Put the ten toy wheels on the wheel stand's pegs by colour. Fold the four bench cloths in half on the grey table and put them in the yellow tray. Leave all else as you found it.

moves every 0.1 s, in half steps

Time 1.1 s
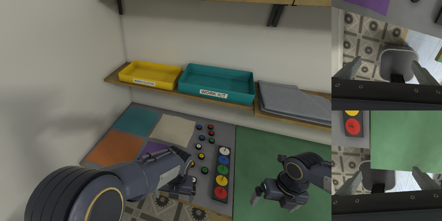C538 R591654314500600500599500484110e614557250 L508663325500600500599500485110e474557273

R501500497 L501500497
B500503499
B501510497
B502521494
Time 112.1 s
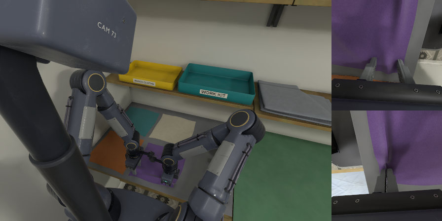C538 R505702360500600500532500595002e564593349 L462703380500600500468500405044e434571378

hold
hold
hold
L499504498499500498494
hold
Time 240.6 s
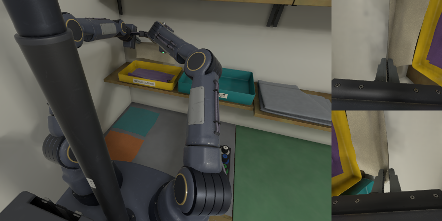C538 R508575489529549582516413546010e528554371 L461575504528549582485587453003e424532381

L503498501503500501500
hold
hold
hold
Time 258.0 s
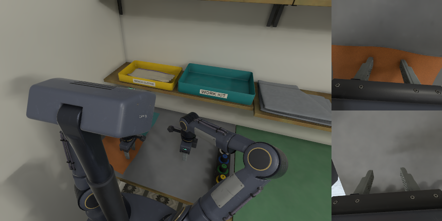C538 R527678386502600505532494595058e570600322 L450703405500600500468500405058e422587360

L504502498
L509502496
L518502492
L526502489
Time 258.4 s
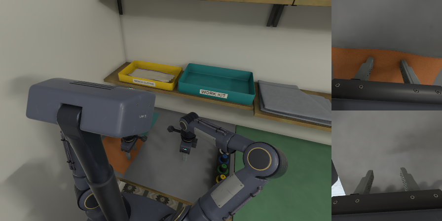C538 R526678387502600505532495595058e570600322 L453703405499600500468500405058e423587360

L533502486
L539502484
L539502484
L540502486
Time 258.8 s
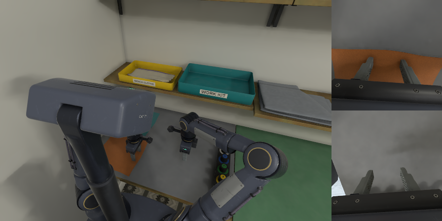C538 R526678387502600505532495595058e570600322 L460703402499600500468500405058e427587360

L540502486
L539502484
L539502484
L539502484
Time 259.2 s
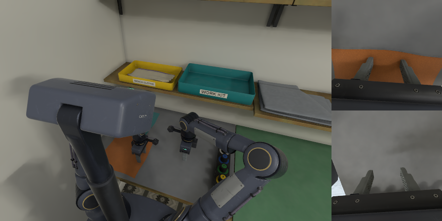C538 R526678387502600505532495595058e570600322 L468703399499600500468500405058e431587360

L541502483
L541502485
L540502486
L537502485
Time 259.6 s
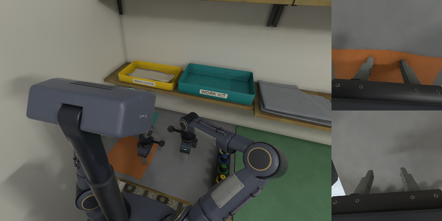C538 R527678387502600505532495595058e570600322 L476703397499600500468500405058e436587360

L539502484
L540502486
L536502487
L531502487
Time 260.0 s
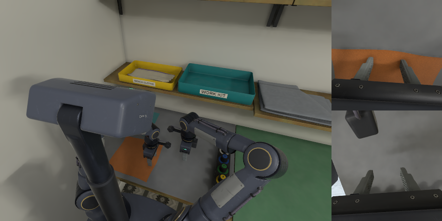C538 R527678387502600505532495595058e570600322 L483703394499600500468500405058e441588359

L524502490
L516502491
L508502494
hold
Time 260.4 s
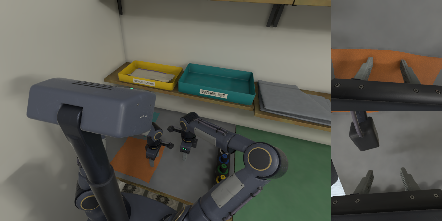C538 R527678387502600505532495595058e570600322 L485703393499600500468500405058e443588359

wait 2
R493502499 L501494497
R487504499498502501500 L499486498
R477506501496502502500 L494476502499500498500
R468508502496500502500 L489468505
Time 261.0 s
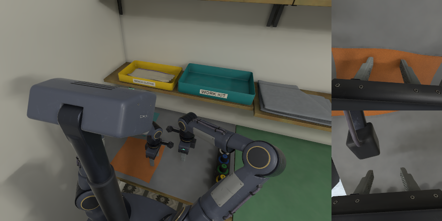C538 R524679387501600504533496594058e569601325 L485700393500600500468500405058e440587358

R460510504496500502500 L473470509
R457514505496500502500 L459476515
R456516508496500502500 L449484519
R456516510 L449486519
